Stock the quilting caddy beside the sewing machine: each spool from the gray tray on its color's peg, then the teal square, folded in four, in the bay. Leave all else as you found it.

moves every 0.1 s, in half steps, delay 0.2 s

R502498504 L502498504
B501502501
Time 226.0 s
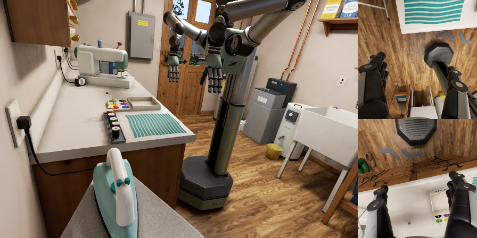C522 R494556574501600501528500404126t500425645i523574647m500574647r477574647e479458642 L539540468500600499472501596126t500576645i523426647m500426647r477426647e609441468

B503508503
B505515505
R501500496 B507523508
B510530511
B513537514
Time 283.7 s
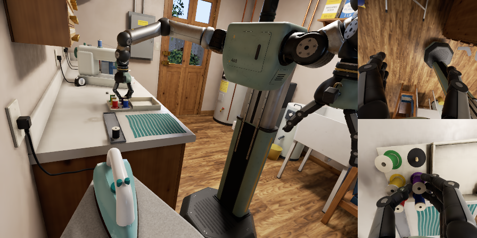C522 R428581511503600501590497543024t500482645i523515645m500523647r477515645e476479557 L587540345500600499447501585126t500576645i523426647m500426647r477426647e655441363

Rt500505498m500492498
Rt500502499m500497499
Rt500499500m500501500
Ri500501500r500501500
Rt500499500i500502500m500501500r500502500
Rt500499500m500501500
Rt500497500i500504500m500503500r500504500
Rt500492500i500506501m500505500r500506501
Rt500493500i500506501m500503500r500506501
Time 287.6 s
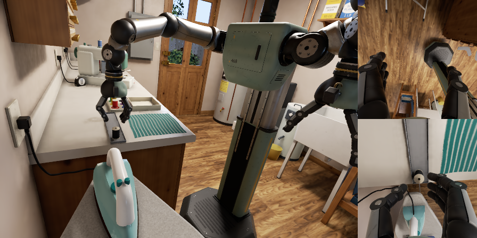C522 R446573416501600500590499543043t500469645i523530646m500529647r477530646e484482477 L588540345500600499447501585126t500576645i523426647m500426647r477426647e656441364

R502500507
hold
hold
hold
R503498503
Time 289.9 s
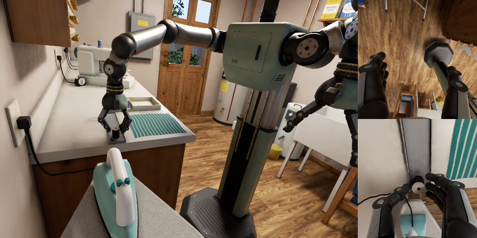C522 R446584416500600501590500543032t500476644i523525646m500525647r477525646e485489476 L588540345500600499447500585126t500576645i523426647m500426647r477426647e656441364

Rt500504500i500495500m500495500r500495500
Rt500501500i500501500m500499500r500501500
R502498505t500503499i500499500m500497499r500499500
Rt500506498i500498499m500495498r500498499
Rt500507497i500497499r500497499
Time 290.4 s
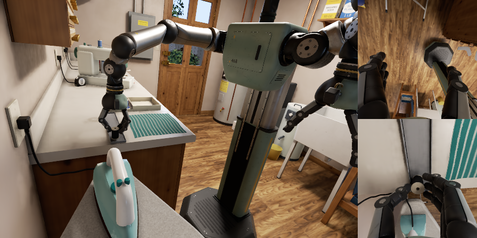C522 R446584416500600501590500543026t500478645i523520646m500522647r477520646e485489476 L588540345500600499447500585126t500576645i523426647m500426647r477426647e656441364

Rt500508498i500496499m500494498r500496499
Rt500506498m500493498
Rm500492498
Rm500491498
R503496503
R503480503i500499500r500499500
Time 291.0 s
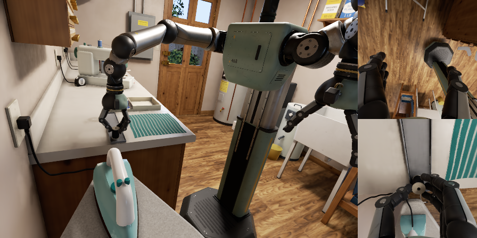C522 R446584416500600500590500543024t500481644i523516645m500523647r477516645e484488477 L588540345500600499447500585126t500576645i523426647m500426647r477426647e656441364

R500460504
R502440505
R502428505
R502436505
R503452503
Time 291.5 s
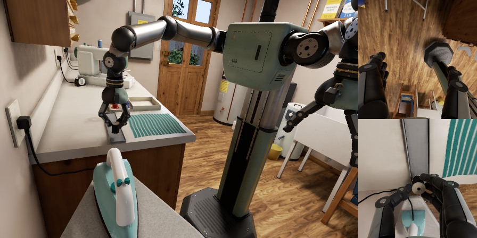C522 R446577416499600500590500543024t500481644i523515645m500523647r477515645e484484478 L588540345500600499447500585126t500576645i523426647m500426647r477426647e656441364

R503476503
hold
hold
hold
hold
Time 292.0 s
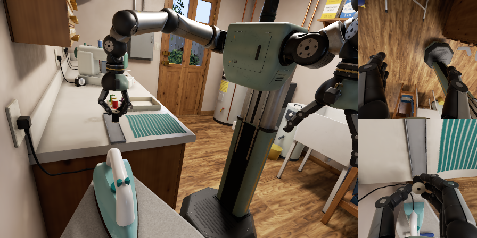C522 R447566416500600500590500543024t500481644i523515645m500523647r477515645e484478478 L588540345500600499447500585126t500576645i523426647m500426647r477426647e656441364

R502498507t500505499m500490497
hold
hold
hold
B500496498
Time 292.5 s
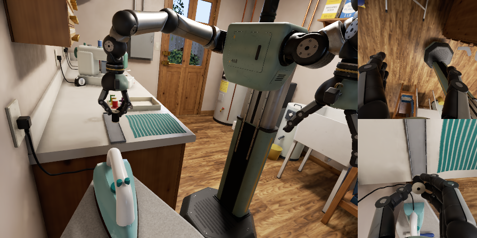C522 R446566416500600501590500543024t500481644i523515645m500522647r477515645e484478479 L588540345500600499447500585126t500576645i523426647m500426647r477426647e656441364

B499485493
B498471487
B496457480
B495448475
B495443473
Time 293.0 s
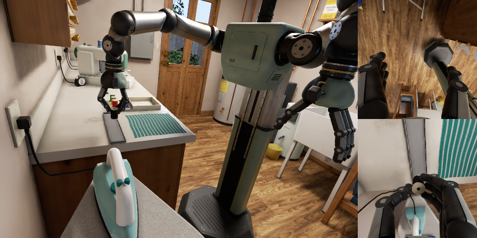C522 R441566427499600501591500541024t500481644i523515645m500522647r477515645e481478487 L581541351500600500449500586126t500576645i523426647m500426647r477426647e650441368

B496446475
B496453478
B497462482
B498477489
hold
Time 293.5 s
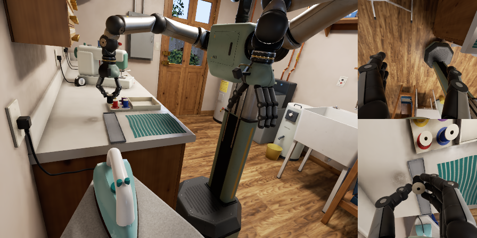C522 R423567470500600500595500532024t500481644i523515645m500522647r477515645e469478524 L554539383500600499458501591126t500576645i523426647m500426647r477426647e626441390

hold
hold
hold
hold
hold
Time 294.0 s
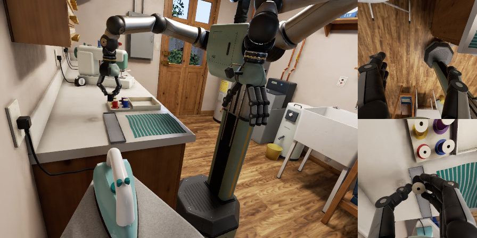C522 R422566474500600501595500531024t500481644i523515645m500522647r477515645e467478532 L552540384500600500459500591126t500576645i523426647m500426647r477426647e622441395

hold
hold
hold
hold
R502498519500498500500
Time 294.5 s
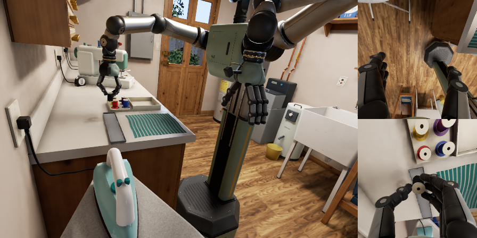C522 R421566475500600500595500531024t500481644i523515645m500522647r477515645e467478532 L552540386500600499459501591126t500576645i523426647m500426647r477426647e622441395

R503498542e487480542
R503500568498496500500
R505500587498494500500
R504500593500492500500
R504502593500492500500
